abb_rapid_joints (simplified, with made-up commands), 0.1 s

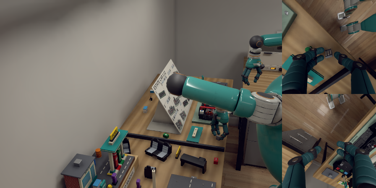R joints 92 94 -59 127 104 -90 -12, 386 -292 971, 0 -1 -100, 36 93 -1, 40, tips 0 -29 145, 12 28 147, -12 28 147. L joints 114 55 -102 137 -100 66 -93, 315 106 830, 1 0 -100, -94 33 -1, 25, tips 0 22 146, 12 -21 147, -12 -21 146. Torso joints 428. Base. Camera -343 1147 1688, 69 -57 -46, -66 -75 -6
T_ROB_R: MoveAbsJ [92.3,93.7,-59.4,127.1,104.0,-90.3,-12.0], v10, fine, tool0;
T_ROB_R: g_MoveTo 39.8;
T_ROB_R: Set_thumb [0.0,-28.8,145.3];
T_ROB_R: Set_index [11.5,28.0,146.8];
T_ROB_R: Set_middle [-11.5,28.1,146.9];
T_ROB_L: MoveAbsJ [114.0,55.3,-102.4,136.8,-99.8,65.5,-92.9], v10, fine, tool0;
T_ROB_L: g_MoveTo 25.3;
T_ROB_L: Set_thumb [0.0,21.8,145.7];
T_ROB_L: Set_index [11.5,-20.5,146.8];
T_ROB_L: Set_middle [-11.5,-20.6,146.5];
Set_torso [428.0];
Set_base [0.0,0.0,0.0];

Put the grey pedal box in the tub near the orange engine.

T_ROB_R: g_MoveTo 39.5;
T_ROB_R: Set_thumb [0.0,-28.4,145.2];
T_ROB_R: Set_index [11.5,28.1,146.8];
T_ROB_R: Set_middle [-11.5,28.2,146.9];
T_ROB_L: g_MoveTo 17.3;
T_ROB_L: Set_thumb [0.0,16.9,145.7];
T_ROB_L: Set_index [11.5,-15.0,146.8];
T_ROB_L: Set_middle [-11.5,-15.9,146.5];
Set_base [0.1,0.0,0.0];
